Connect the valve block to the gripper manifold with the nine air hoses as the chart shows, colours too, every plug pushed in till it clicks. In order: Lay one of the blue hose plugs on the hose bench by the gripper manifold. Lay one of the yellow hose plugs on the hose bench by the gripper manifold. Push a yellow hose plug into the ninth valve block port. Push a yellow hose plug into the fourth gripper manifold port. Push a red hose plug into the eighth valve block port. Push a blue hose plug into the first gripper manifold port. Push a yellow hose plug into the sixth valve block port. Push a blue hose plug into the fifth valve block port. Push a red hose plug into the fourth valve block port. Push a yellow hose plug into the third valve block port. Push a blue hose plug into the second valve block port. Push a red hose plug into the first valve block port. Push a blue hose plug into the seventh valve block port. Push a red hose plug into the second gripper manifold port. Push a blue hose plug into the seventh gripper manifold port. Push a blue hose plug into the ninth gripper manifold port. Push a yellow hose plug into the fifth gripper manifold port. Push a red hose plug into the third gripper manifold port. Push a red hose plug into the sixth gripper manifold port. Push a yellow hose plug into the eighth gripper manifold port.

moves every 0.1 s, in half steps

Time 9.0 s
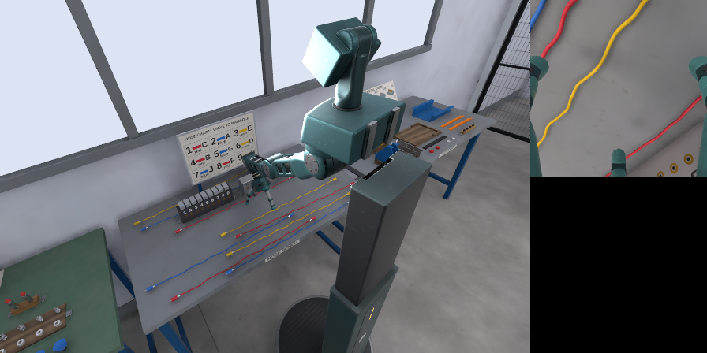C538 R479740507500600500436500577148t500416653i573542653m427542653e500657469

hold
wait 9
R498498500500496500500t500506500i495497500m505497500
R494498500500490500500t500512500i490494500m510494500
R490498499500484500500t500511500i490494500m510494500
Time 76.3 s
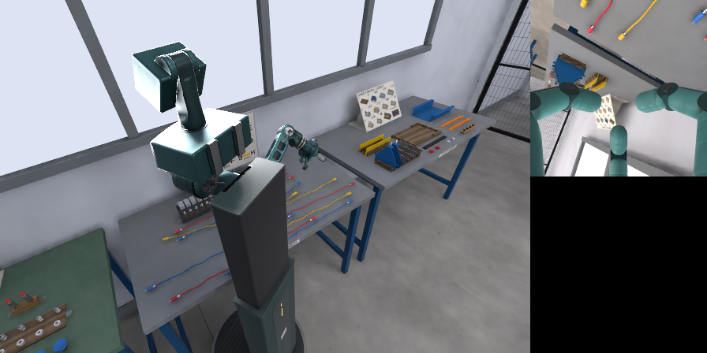C538 R555684518546574549435490576038t500473636i523514636m477513636e483666453

R502498496 B455503432
B452503427
B450504424
B448504422
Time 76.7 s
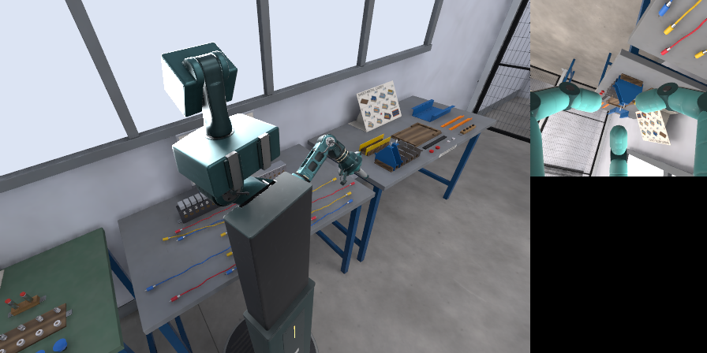C538 R598684481556574538454490588038t500473636i523514636m477513636e513666434

B449504424
B450504426
B452503429
B456503435
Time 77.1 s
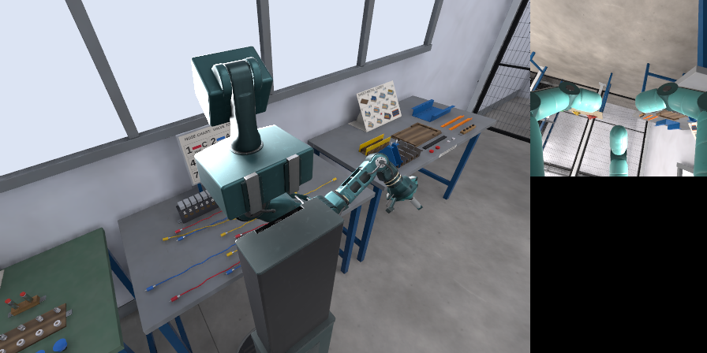C538 R633684433563574525475489596038t500473636i523514636m477513636e539666407

B460503440
B466502448
B472502459
R496498506 B478501468
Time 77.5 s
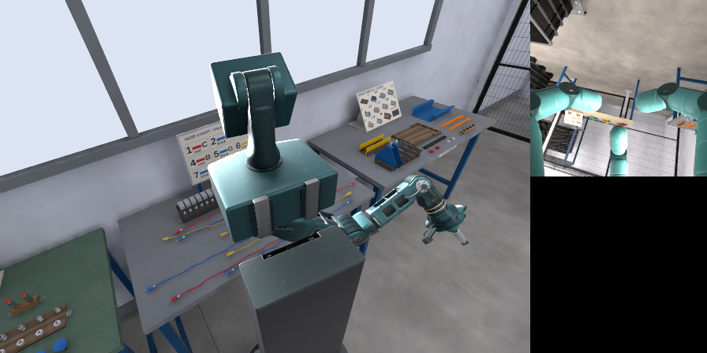C538 R651684395566574514491489599038t500473636i523514636m477513636e554666385

B486501480
R495498508 B493501490
R495500510 B498501493
B501501486
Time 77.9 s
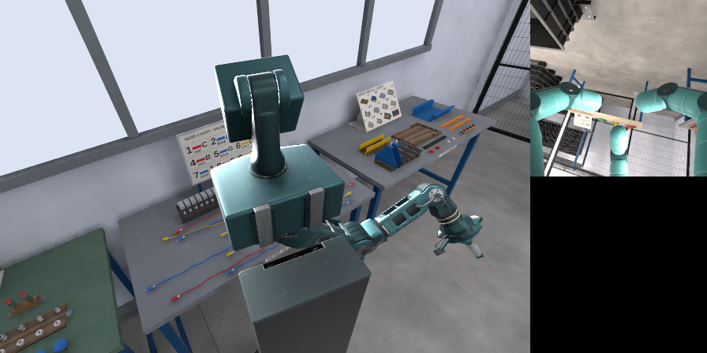C538 R654684386566574512495489599038t500473636i523514636m477513636e556666379

B501501474
R502500496 B500501462
R503500492 B500501453
B500501445
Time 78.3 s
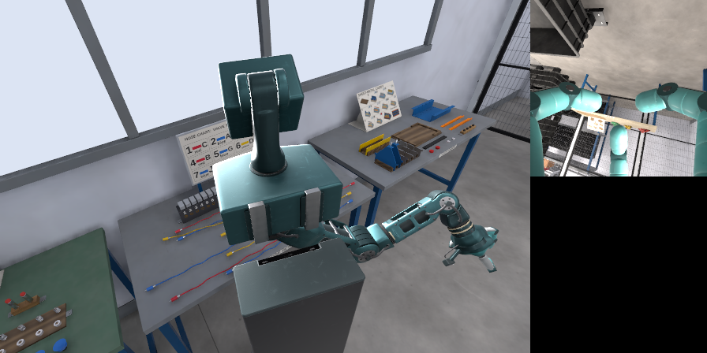C538 R657684370567574504505490599038t500473636i523514636m477513636e560666373

B500501437
R498498500 B500501431
B501501426
R500500498 B501501423
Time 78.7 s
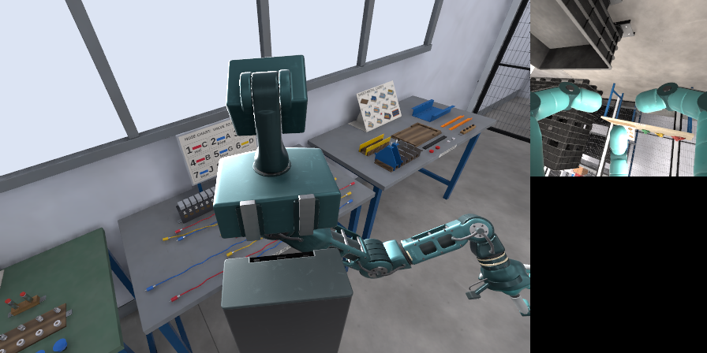C538 R660684337567574490525490596038t500473636i523514636m477513636e566666360

B500501422
B500501423
B501501425
B501501427
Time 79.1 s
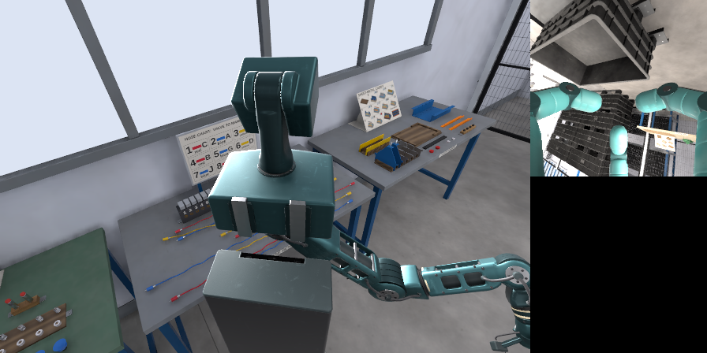C538 R655684299563574475547489588038t500473636i523514636m477513636e568666344

B501501433
B501501440
B501501449
R500500502 B500501457
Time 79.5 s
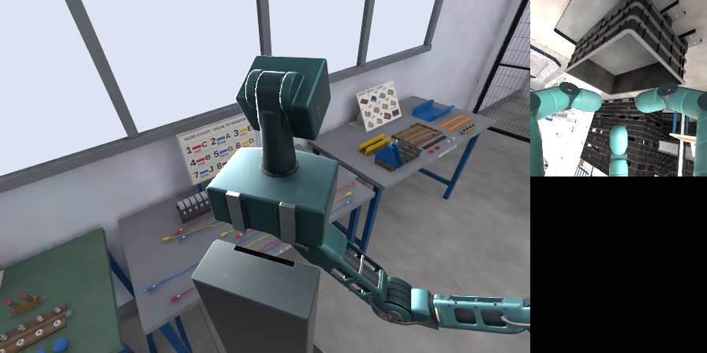C538 R645684271557574464562489577038t500473636i523514636m477513636e568666331

B500501468
B501501480
R500500504 B501501491
R502500506 B505501498
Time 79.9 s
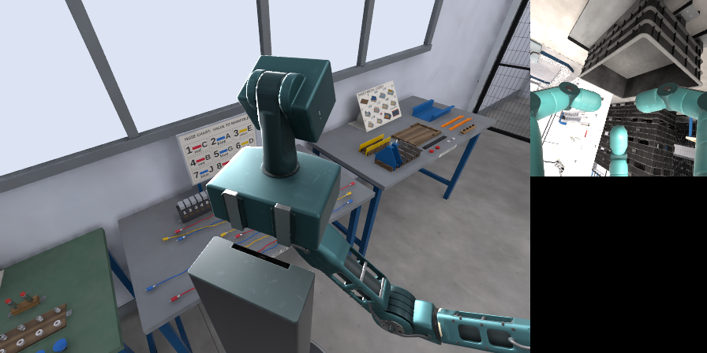C538 R640684262554574460568489573038t500473636i523514636m477513636e567666326

B513501501
B524501498
B534500492
B544500489
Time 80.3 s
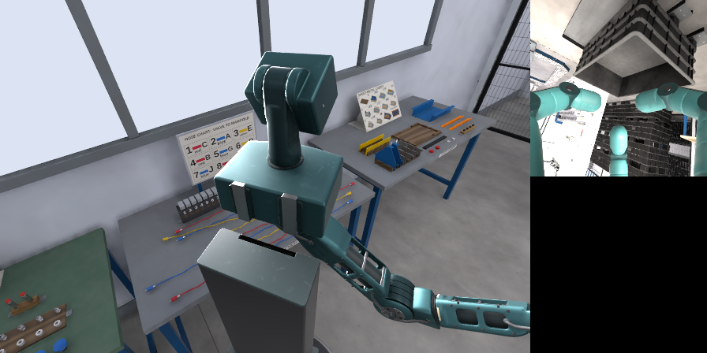C538 R645684273555574462566489574038t500473636i523514636m477513636e571666336

B552499489
B558499490
B562499491
B566498493
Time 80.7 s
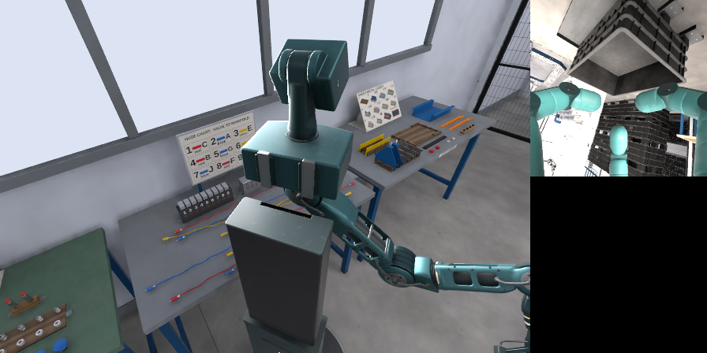C538 R655684295555574461566489574038t500473636i523514636m477513636e582666358

B567498493
B566498496
B563498498
B559498498
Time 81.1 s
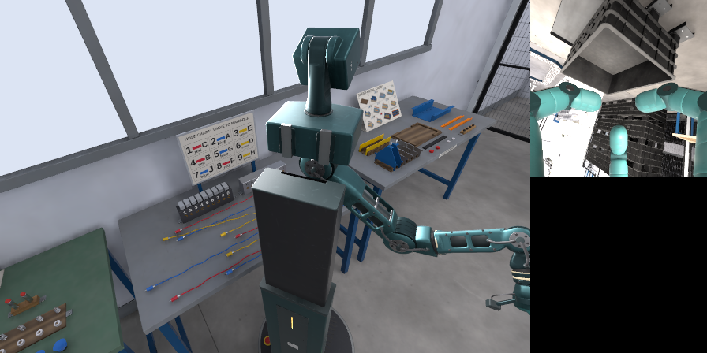C538 R667684320555574460567490573038t500473636i523514636m477513636e594666384

B553498500
B546498501
B537498502
B527498503
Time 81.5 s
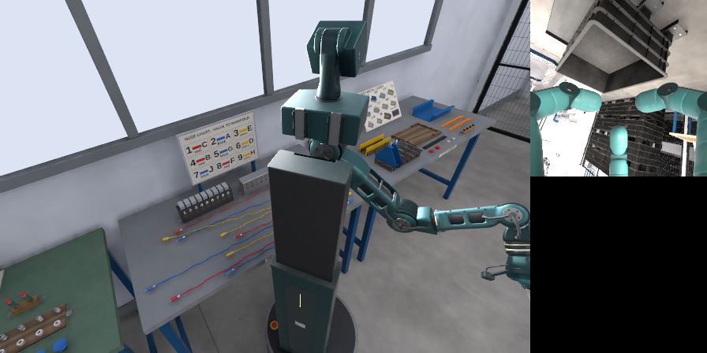C538 R676684338554574460568490573038t500473636i523514636m477513636e603666402

B517498504
hold
hold
hold
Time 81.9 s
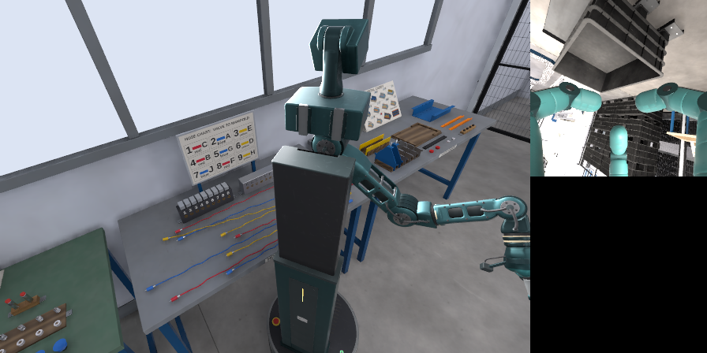C538 R678684343555574460567490573038t500473636i523514636m477513636e605666406

hold
hold
hold
R496506522500498498500 B500500500
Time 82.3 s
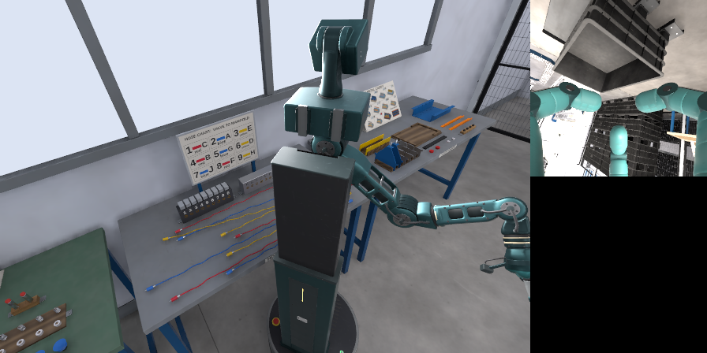C538 R678684342555574460567490573038t500473636i523514636m477513636e605666406

R489512539502496498500
R484516557502496496500
R481522573504494496500
R478528589504492496500
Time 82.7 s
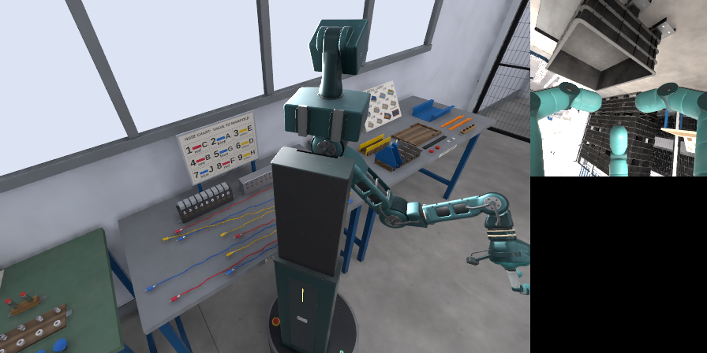C538 R675688354558573464564486575038t500473636i523514636m477513636e600674412

R475530594504492494500
R473530598506492494500
R473530598508490495500
R471530596506490494500
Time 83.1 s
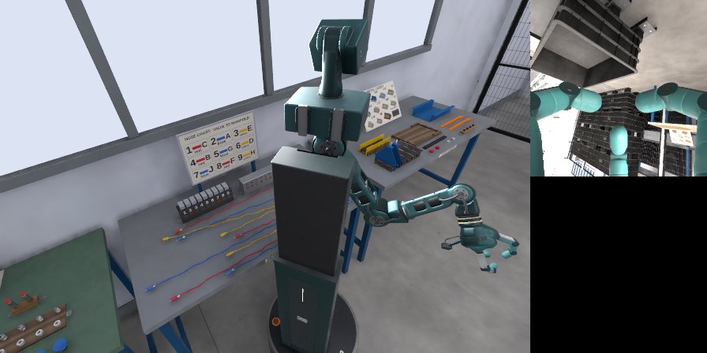C538 R670694375563572471559481579038t500473636i523514636m477513636e590684423

R469530596506492494500
R469530596508492495500
R467532598508490497500
R465532596508490497500
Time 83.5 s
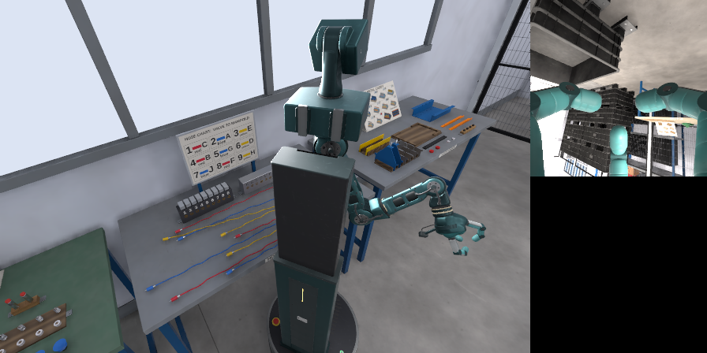C538 R663701397567571478553475581038t500473636i523514636m477513636e578691432

R465530596508492495500
R463530594510492495500
R459530593510490497500
R459530591510490497500
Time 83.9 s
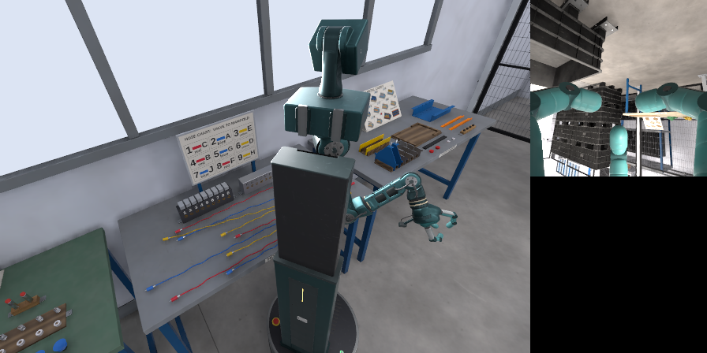C538 R654707418571569487547467582038t500473636i523514636m477513636e565696438

R457530591510492495500
R453530591512492497500
R451530591512490497500
R450528589512490497500
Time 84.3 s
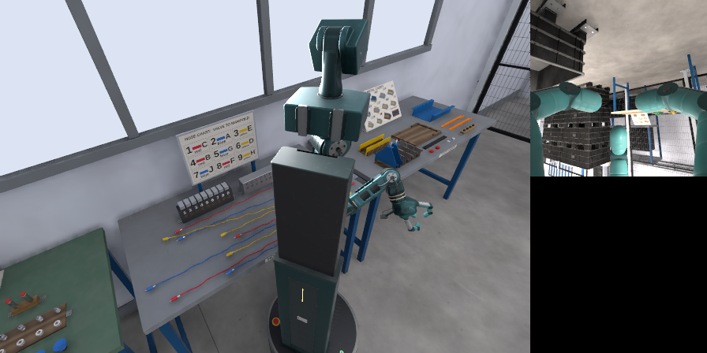C538 R645714439574567497540460582038t500473636i523514636m477513636e552698439

R448528587512490497500
R446528586514492497500
R442530584514492497500
R438528580514492499500
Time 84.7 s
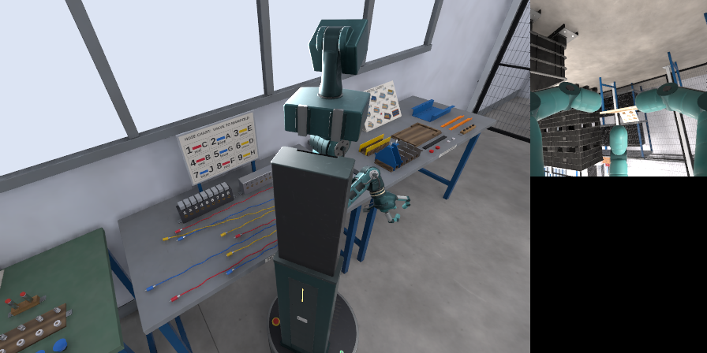C538 R633720458576565507535451580038t500473636i523514636m477513636e543698435

R434528580516490499500
R431526575516490499500
R427526573516492501500
R423526569518492501500
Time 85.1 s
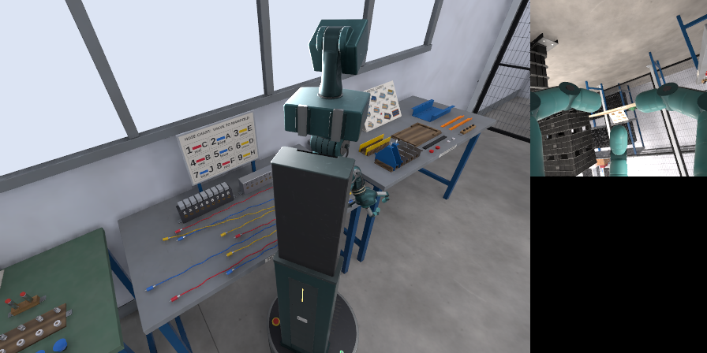C538 R617725474576563518530442576038t500473636i523514636m477513636e539697428

R419526566518492501500
R416522560518494503500
R412520554518494503500
R406520548520494503500
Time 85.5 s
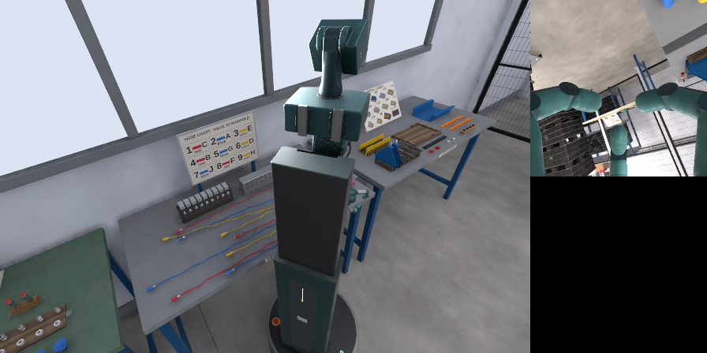C538 R599730488574560529527433569038t500473636i523514636m477513636e541696421

R403520541520494503500
R399516533520494505500
R398514527520494507500
R394512519518496507500
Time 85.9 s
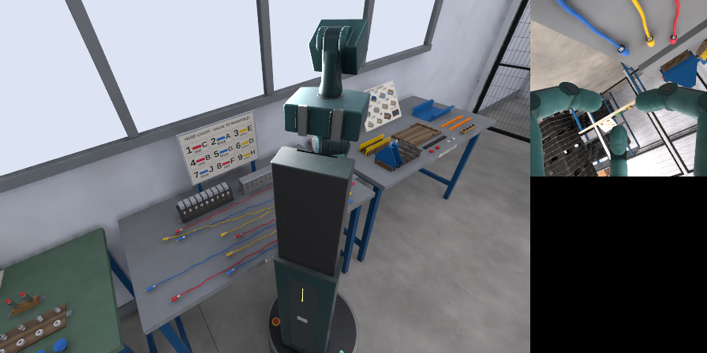C538 R577734495572557540526424560038t500473636i523514636m477513636e548696418

R393510510518498507500
R393506504518498507500
R392504498518498507500
R392504490518498507500
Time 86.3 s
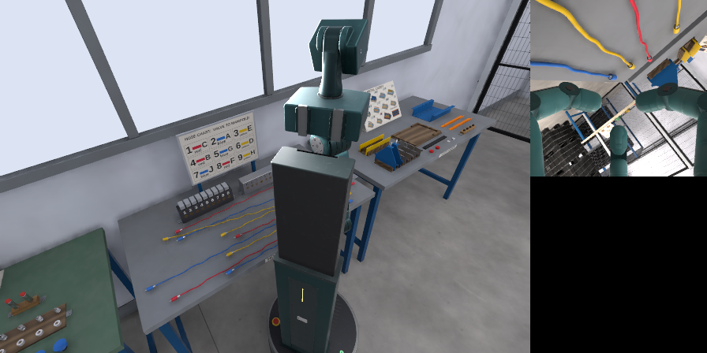C538 R554735496569554549529418550038t500473636i523514636m477513636e555696423

R401504487515498509500
R436502493510500507500
R476500498
hold
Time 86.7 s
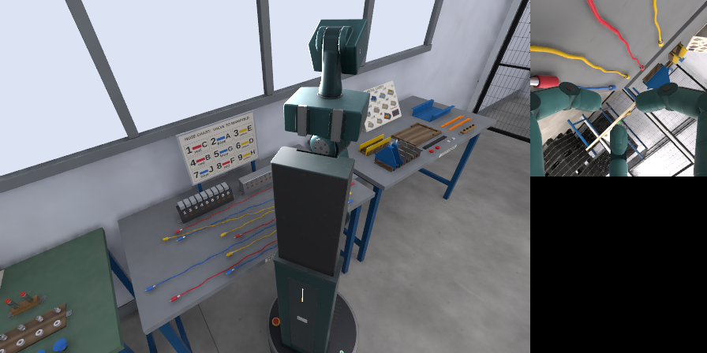C538 R540735495567552553532415543038t500473636i523514636m477513636e556697428

hold
hold
hold
R454500495508498505500
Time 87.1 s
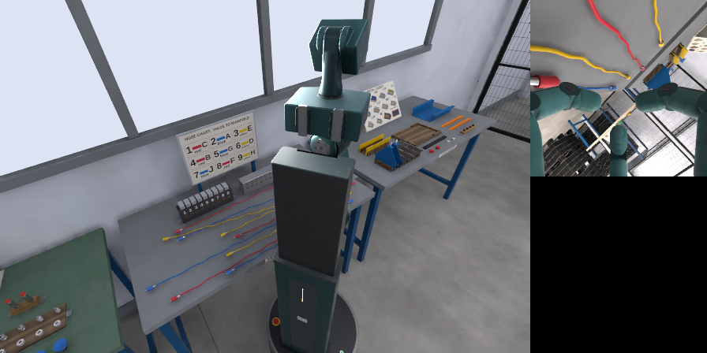C538 R540735495567553553532416543038t500473636i523514636m477513636e556697428

R411502488514496507500
R393502484515494509500
R393502484515492511500
R393502484515490513500
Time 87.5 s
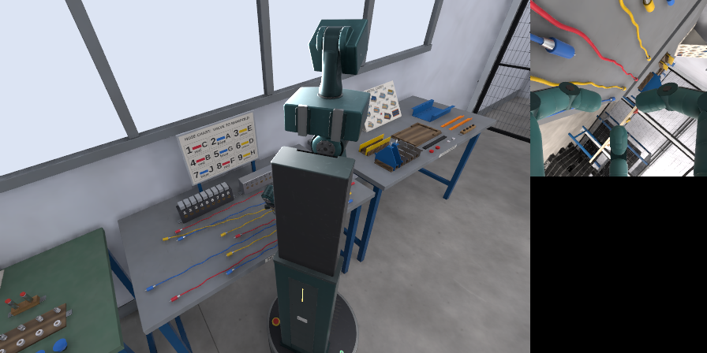C538 R518736492561550561536413535038t500473636i523514636m477513636e549698435

R395502483515488515500
R395502481513486517500
R395502481513482519500
R397504481511478521500
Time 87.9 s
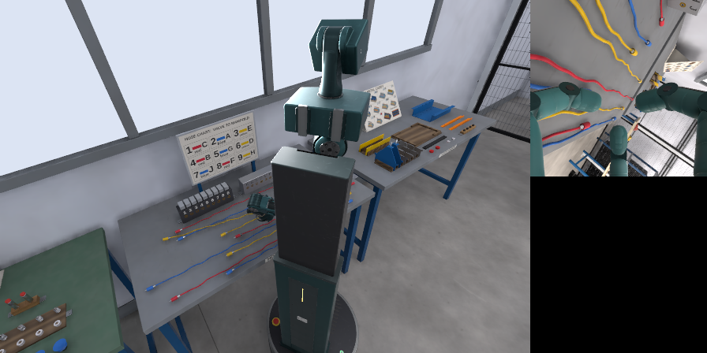C538 R495736488548549573542414530038t500473636i523514636m477513636e539698438

R399504481509474521500
R407502481504472522500
R417502484502468522500
R429504485501466520500
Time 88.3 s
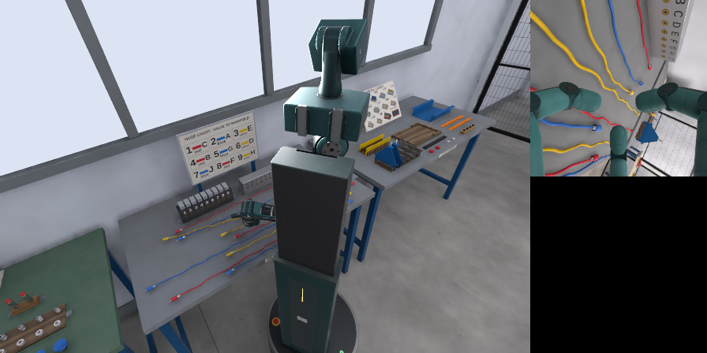C538 R474737484524551582549420535038t500473636i523514636m477513636e534697438

R439504486499466518500
R447504488495466518500
R455504491493466516500
R461502491493466514500
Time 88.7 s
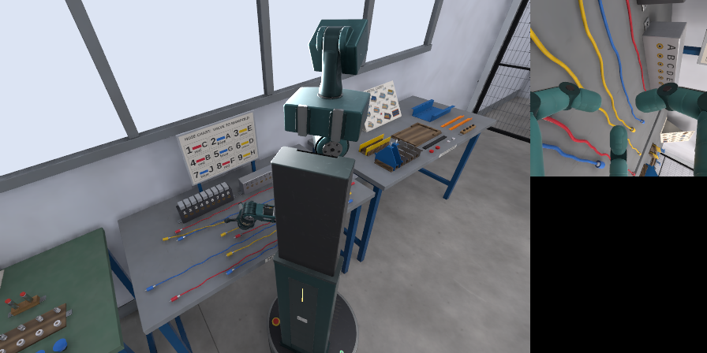C538 R461738482496555584548428550038t500473636i523514636m477513636e537697437

R467502492491466513500
R472504492489466511500
R478502492489464509500
R482502495489464507500
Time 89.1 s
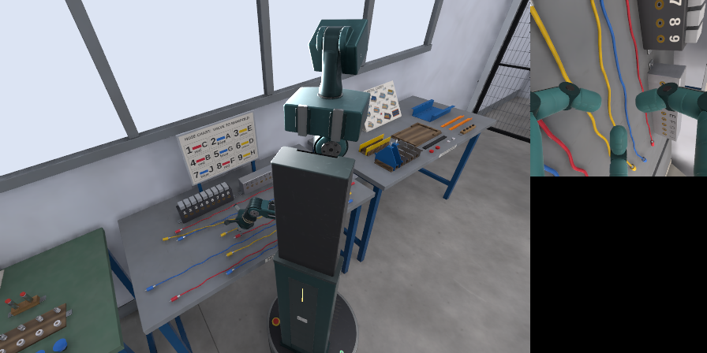C538 R453738480471559575538435566038t500473636i523514636m477513636e542698437

R484504495488466505500
R488504495488466503500
R490502497488464501500
R492504497488464499500
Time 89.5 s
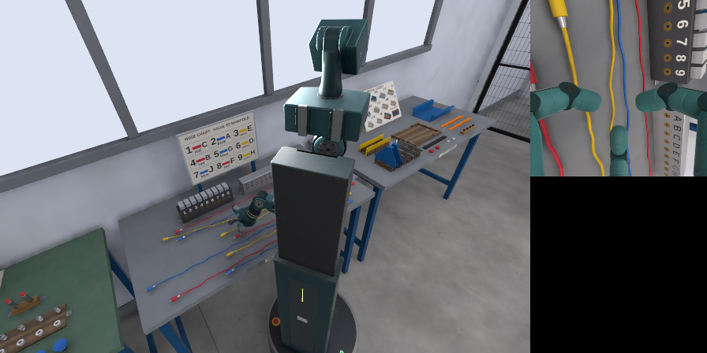C538 R450739478451565559521443580038t500473636i523514636m477513636e544698437

R492504497488464499500
R492504495488464499500
R492504495488466497500
R492504497490466495500
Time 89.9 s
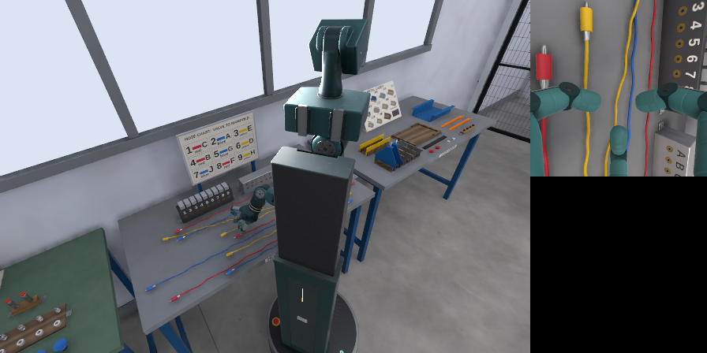C538 R448740476439569538498451587038t500473636i523514636m477513636e541698439

R490504497490464495500
R490506497490464493500
R490506497490464493500
R490508495491466491500
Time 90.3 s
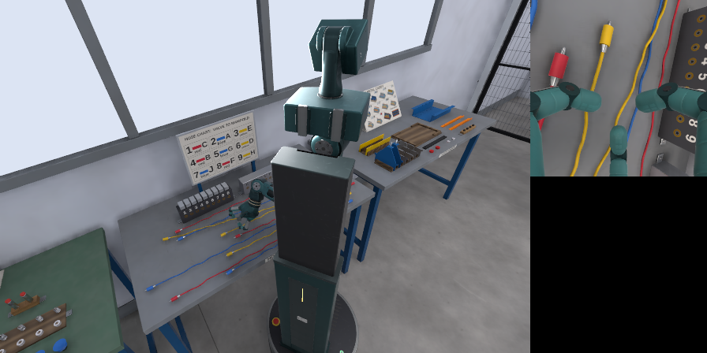C538 R446742475434574515472457586038t500473636i523514636m477513636e534697445

R490508495491466489500
R488508495493464489500
R486510495495464492500
R486514495495466490500
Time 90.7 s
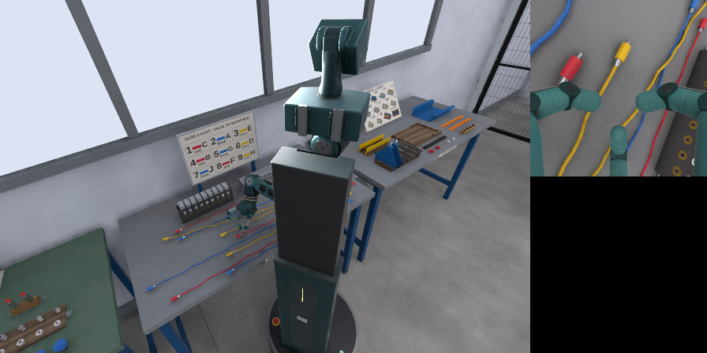C538 R444744473438578494447465577038t500473636i523514636m477513636e524693453

R486516495495468490500
R484516493497470490500
R484518493499476492500
R486520493500484494500
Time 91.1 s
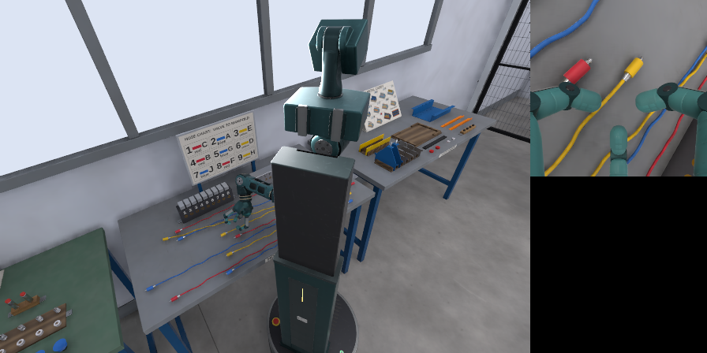C538 R441747472446582480430471566038t500473636i523514636m477513636e513688459

R490518495500492496500
R494510498500496498500
hold
hold
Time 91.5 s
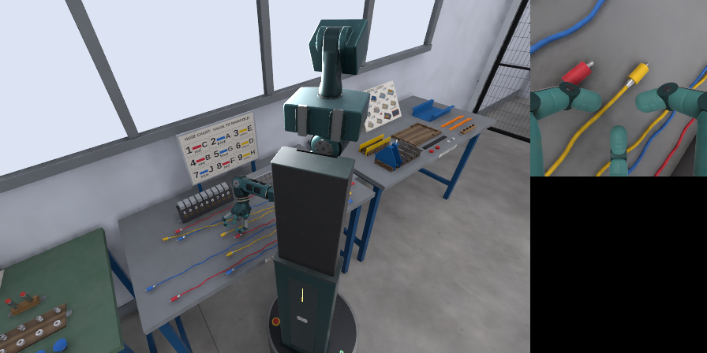C538 R439750471449583476426472561038t500473636i523514636m477513636e510686460

hold
R492502495500498500500t500506500i496498500m504498500
R484504493500494500500
R480504493500492500500t500505500m504498500
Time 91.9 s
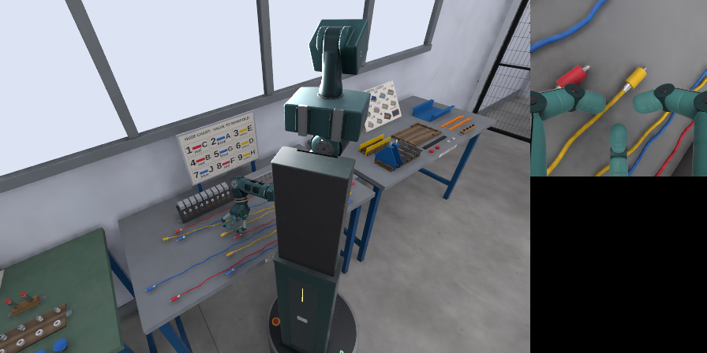C538 R437751470450583475424472559030t500478636i520512636m480512636e508685460

R480506493500492500500t500503500i496498500m504498500
R479508490500492500500t500503500i496498500m504498500
R481512491500494500500t500499500i499500500m501499500
R483512491500494500500t500502499i497498499m504498498
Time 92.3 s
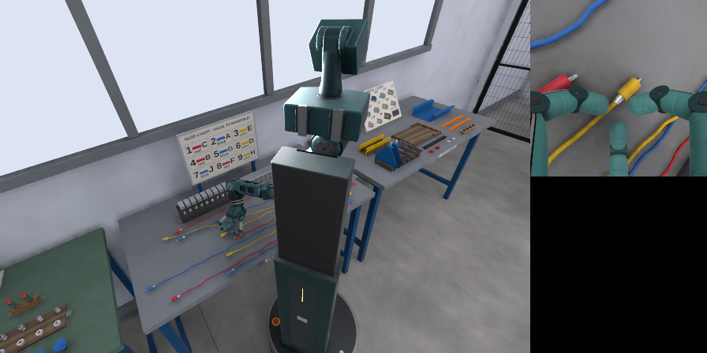C538 R433753468452583472421472555024t500479636i518510636m483510636e502681462

R486512493500494500500t500499500i499500500m501500500
R488510495t500502499i497498499m503498499
R492510495t500501501i500500501m499500501
R494510498t500501500i499499500m501499500
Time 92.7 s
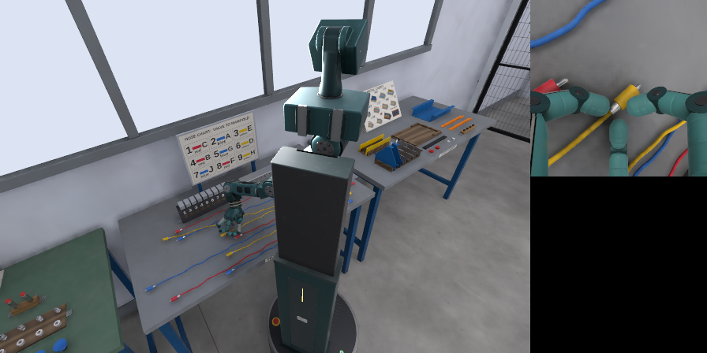C538 R431755467452583471420472553020t500481636i516509635m485509636e498678463

R496508498500498500500t500500501i501500501m499501501
R498506498
R498504500
R500504500
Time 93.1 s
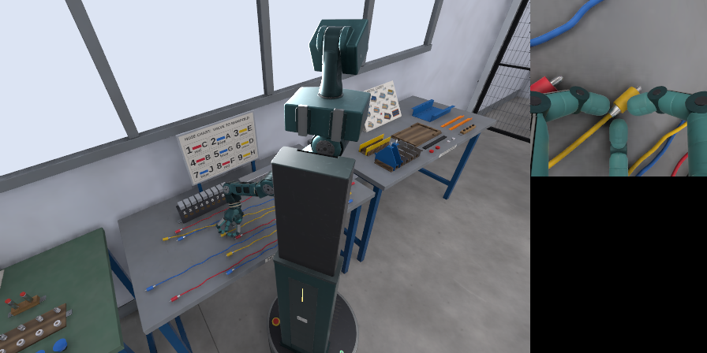C538 R430756466452583471419472552020t500481637i516509636m485509636e496676464

Rm498501501
hold
Rt500503500i498499500m501499501
Rt500505500i496498500m503498501
Rt500505500
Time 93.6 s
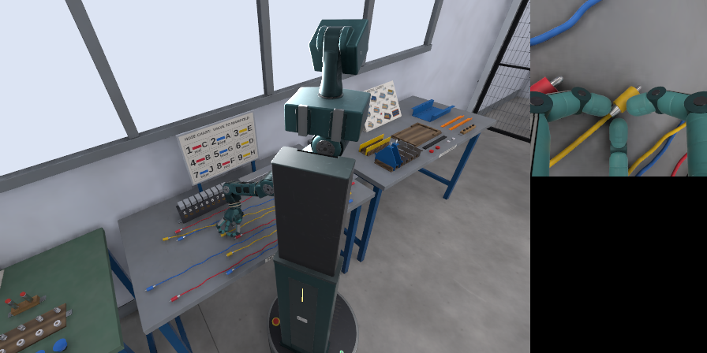C538 R430756467452583471419472552016t500484637i515509636m486508636e496676464

R502506498t500505500i499500500m504498500
Rt500499500m504497500
Rt500499500m504497500
Rm504498500
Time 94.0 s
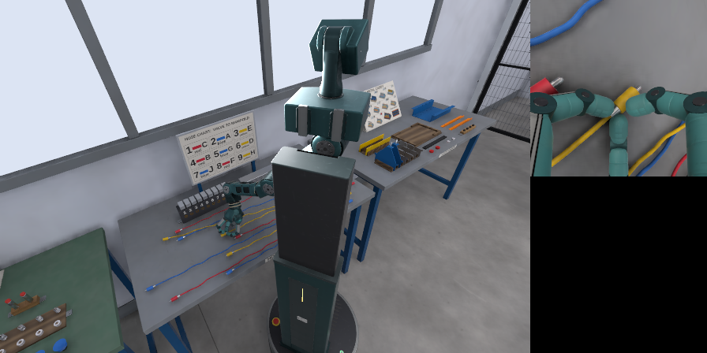C538 R430756466452583471419472552012t500485637i515509636m491505637e496676464

Ri500500501m502499500
Rt500502499i498499499m502499498
R502504498t500504497i495497497m504498496
hold
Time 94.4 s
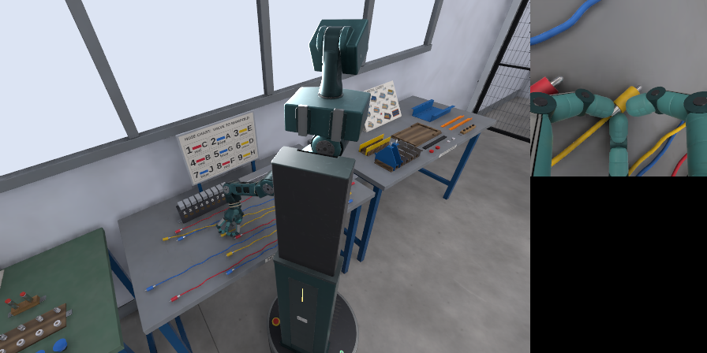C538 R430757467452583471419472552010t500486636i515508635m491505636e496676464

R502504498t500503498
Rm505497497
R502504498500500500500t500503498i496498499m505497496
Rt500504498m506497496
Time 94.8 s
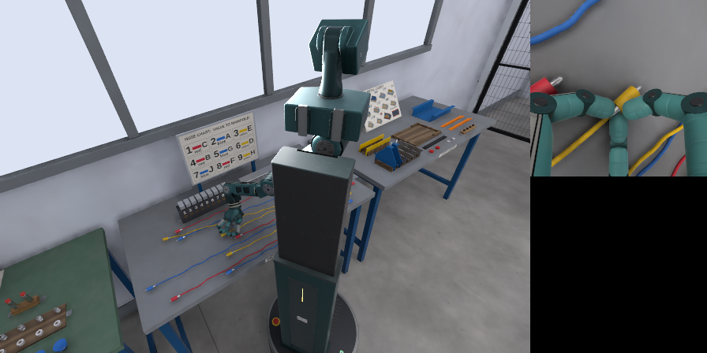C538 R430757467452583471420472552008t500487636i512507633m491505636e496676464

R502506498
R502504498
R502498498
R502490498m507496495
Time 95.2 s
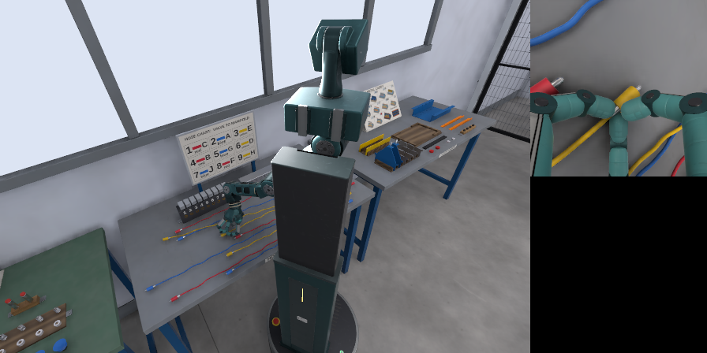C538 R430756466452583471419472552007t500487636i510506633m491505637e496677464

R500478498m506497496
R500470500t500503498i499500501m505497496
R502466500
R502468500
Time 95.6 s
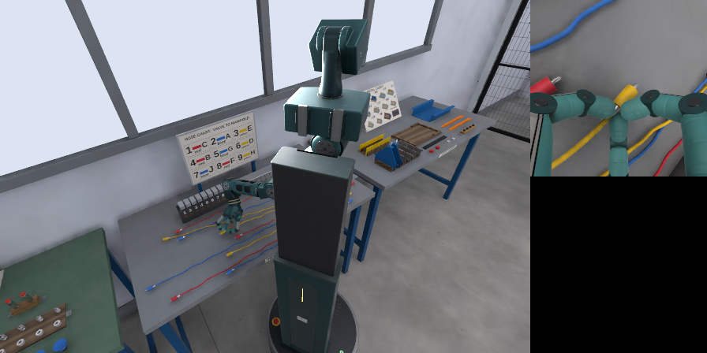C538 R430750466452583471419472552006t500487636i510506634m491505637e499679462

R500482500
hold
hold
hold
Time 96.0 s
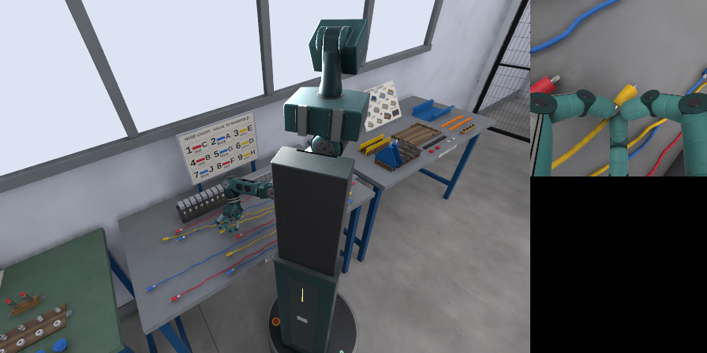C538 R430748466452583471419472552006t500487636i510506634m491505637e500680462

R502496506500508500500
R505492512500514502500
R507488517500520502500
R509486521498526502500
